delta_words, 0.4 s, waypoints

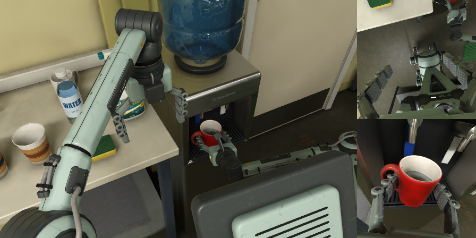R 91 840 750, -22 34 91, 97 0 23, 77. L -71 476 447, 0 100 0, 90 0 43, 116. Camera 1587, -2 71 71, 100 3 0

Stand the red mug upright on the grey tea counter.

R right 12 up 67 near 91 ccw 6 close 13 L right 0 tipaway 0
